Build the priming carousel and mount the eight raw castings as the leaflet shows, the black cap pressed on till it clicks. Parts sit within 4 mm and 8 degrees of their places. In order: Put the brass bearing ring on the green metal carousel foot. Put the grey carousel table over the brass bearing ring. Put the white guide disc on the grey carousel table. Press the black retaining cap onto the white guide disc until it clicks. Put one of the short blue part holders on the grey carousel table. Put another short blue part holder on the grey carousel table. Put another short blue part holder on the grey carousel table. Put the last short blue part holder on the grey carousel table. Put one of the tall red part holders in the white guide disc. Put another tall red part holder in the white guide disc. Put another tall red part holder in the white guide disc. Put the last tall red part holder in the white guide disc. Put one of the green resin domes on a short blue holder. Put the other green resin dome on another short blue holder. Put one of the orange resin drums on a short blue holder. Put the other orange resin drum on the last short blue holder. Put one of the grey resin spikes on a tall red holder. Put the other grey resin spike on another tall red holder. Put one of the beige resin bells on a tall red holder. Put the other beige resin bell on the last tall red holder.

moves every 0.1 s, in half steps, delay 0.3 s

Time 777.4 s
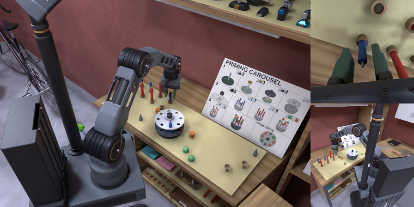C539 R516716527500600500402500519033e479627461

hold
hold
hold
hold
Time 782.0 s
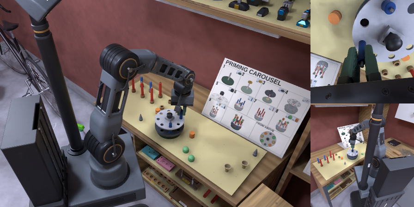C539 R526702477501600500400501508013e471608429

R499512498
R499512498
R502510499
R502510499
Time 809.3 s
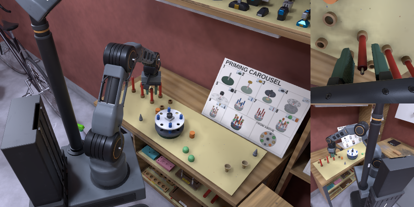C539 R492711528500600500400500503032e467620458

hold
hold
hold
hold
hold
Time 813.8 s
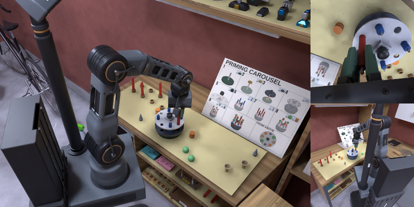C539 R523696467501600501400501503013e463605422

R500510500
R500510500
R500512500
R500512500
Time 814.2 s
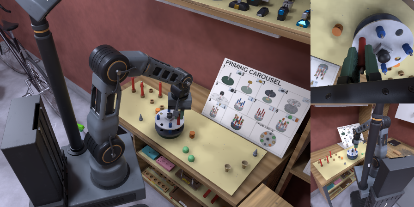C539 R523699467501600501400501503013e464605422

R500512500
R500510500
R500510500
R500512500
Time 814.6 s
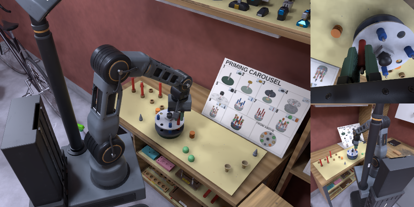C539 R523701467501600501400501503013e466605423

R500510500
hold
hold
hold
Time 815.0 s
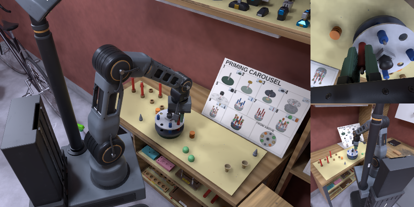C539 R523703467501600501400501503013e467606424

R502500499500500500510
hold
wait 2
R500500500
hold
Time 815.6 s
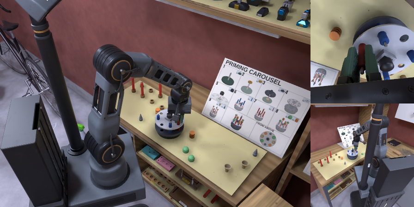C539 R523704467501600501400501503013e467606424

hold
hold
R500484500
R501466502
R499446506
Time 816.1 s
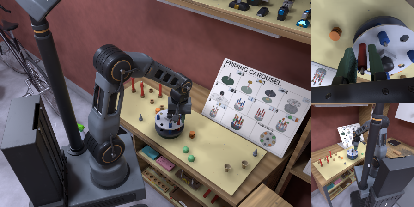C539 R523704467501600501400501503023e467606424

R497436515500500500509
R488442544
R482458572
R478482593
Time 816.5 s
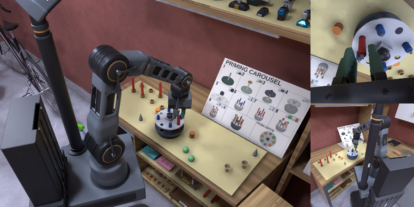C539 R523696468501600501400501503023e464605422

R476502597
R474514598
R474518598
R475518599501500502500
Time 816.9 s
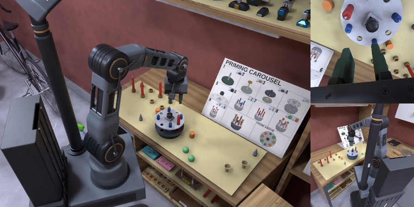C539 R519688483501600501400501503032e464605425

R475520599
R475520599
R475520599500500500500
R474518598
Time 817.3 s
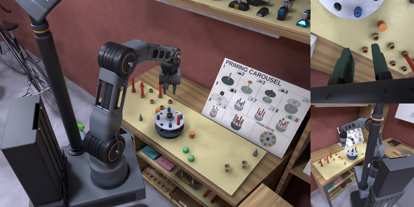C539 R513692504501600501400501503032e468609437

R476518597
R479516584501500502500
R484514568
R489510548
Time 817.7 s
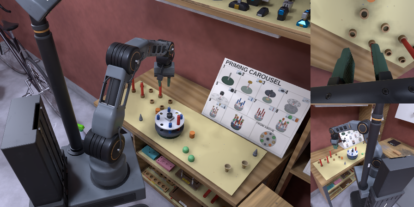C539 R507695525500600500400500503032e471616451

R491508532
R495504516
hold
hold
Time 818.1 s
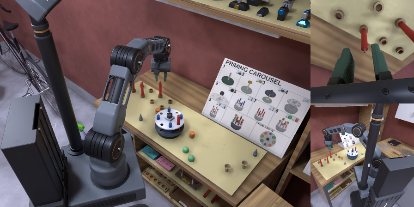C539 R504698538500600500400500503032e472625462

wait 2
R502510499
R500522500
R500536500
R500542500
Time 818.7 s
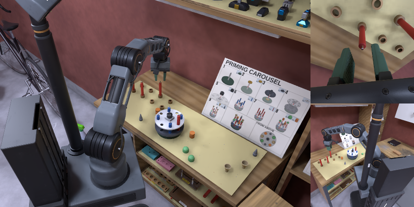C539 R503698539500600500400500503032e472626463

R500540500
R500534500
R499526498
R500516500
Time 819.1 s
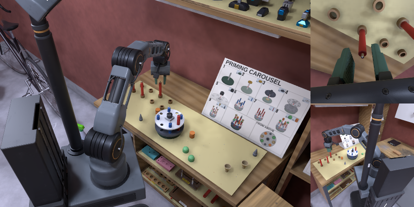C539 R503705539500600500400500503032e473627465

R500506500
hold
R502500499500500500468
hold
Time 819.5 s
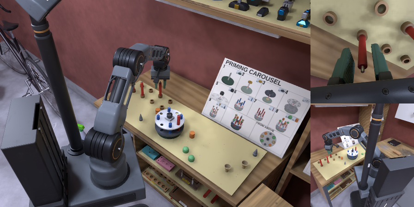C539 R503711539500600500400500503032e474629466

hold
hold
hold
hold
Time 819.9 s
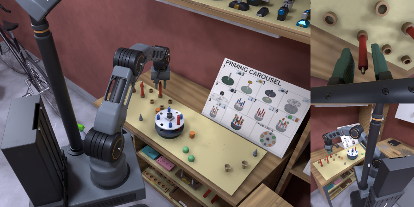C539 R503711539500600500400500503032e474629466

hold
hold
hold
hold
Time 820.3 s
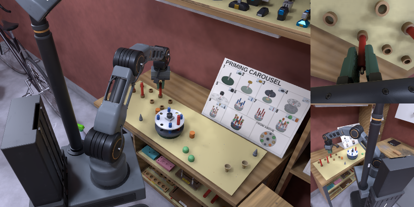C539 R503711539500600500400500503013e474629466

R500486500
R502472499
R500452493
R501440482
R500432457
R499436430
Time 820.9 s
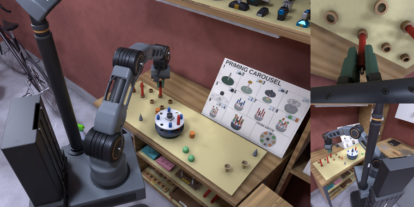C539 R503708539500600500400500503013e473628466

R501448409
R501462399
R501472396
R500476394
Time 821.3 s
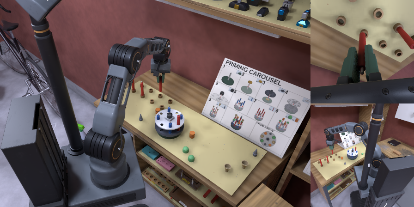C539 R503695531500600501400500503013e471620456

R500478394
R500478394
R502478393
R502478393
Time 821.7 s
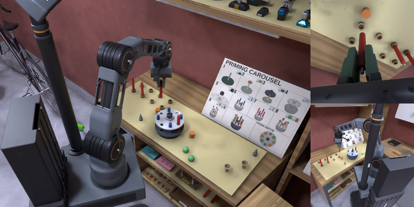C539 R504688509500600501400500503013e466609439

R500482394
R500488397
R500510412
R500532434
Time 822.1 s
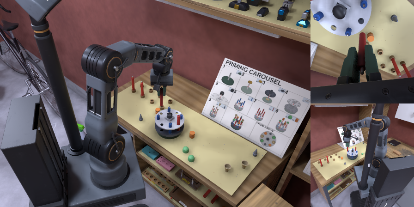C539 R504683487500600501400500503013e458604422

R501542464
R501536484
R501524494
hold
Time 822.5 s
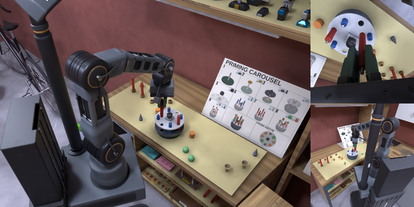C539 R504685469500600501400500503013e450603411

hold
hold
R500502500
R500508500502500499500
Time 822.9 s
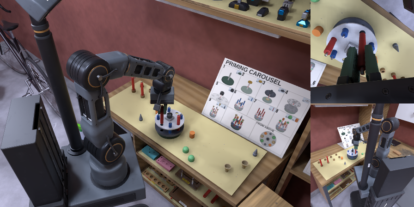C539 R505690467500600500400500503013e451603412

R498512501
R498512501500500497500
R500512500
R500510500
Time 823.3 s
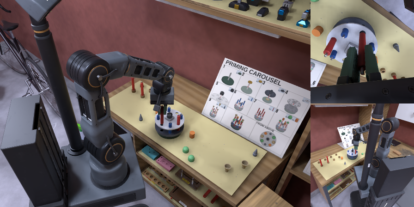C539 R505691467500600501400500503013e451603412

R500510500
R500512500
R500512500
R502512499
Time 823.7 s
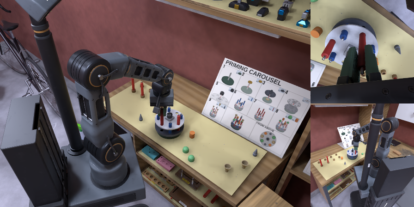C539 R504694467502600501400501503013e452603413

R500512500
R500512500
R500510500
R500510500
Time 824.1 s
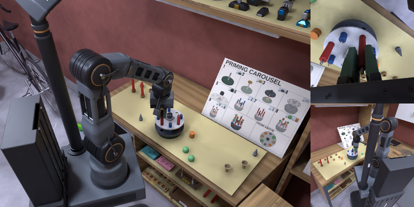C539 R505696467501600501400501503013e453603414

R500512500
R500512500
R500510500
R500510500
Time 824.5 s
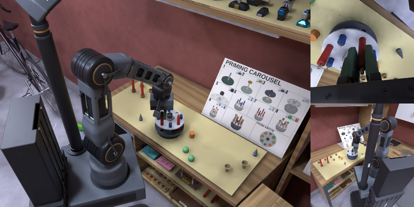C539 R504699467501600501400501503013e454603415

R500512500
R500512500
R500512500
R500512500
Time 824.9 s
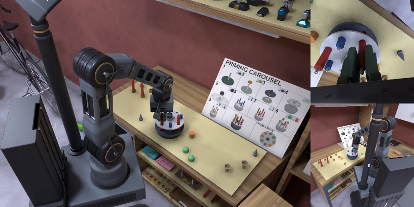C539 R505701467502600501400501503013e455603416

R502510499
hold
hold
R500500500
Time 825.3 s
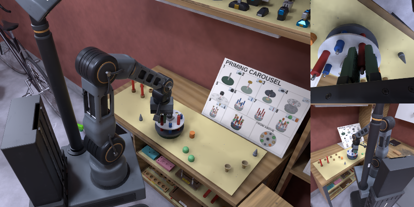C539 R505704467501600501400501503013e456604417

hold
R500500500500500500510
hold
hold
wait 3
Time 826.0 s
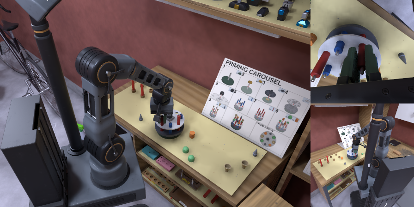C539 R505704467501600501400501503013e456604417

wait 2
R500484500
R500466503
R498446507
R495436516500500500509
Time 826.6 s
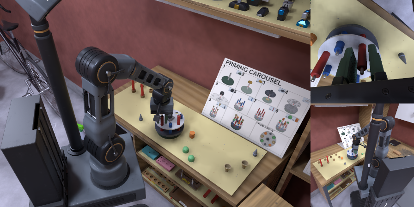C539 R505704467501600501400501503023e456604417

R487442545
R476458574
R469484594
R467504598
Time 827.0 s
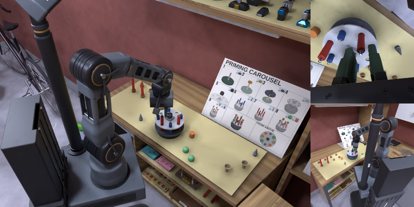C539 R504694468502600501400502503023e452603413

R467514598
R468518600500500503500
R466520601
R468520600
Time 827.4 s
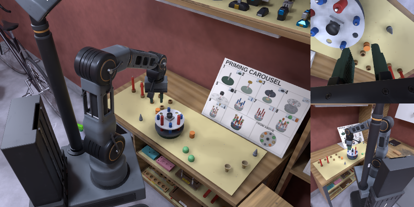C539 R498689486502600501400502503032e456604420

R467520598
R467520598
R466520601
R467518598
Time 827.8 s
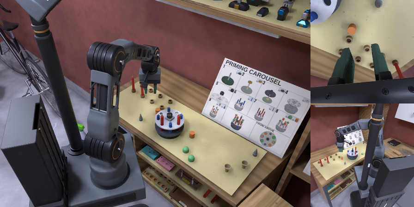C539 R491692507501600500400501503032e461607436

R473518586
R478516570
R485512549
R488506534
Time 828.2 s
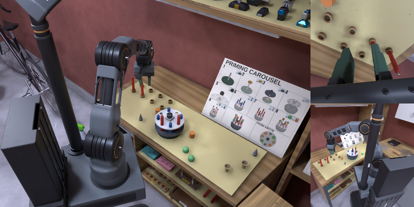C539 R483696528500600500400500503032e462615452

R495504516
hold
hold
hold
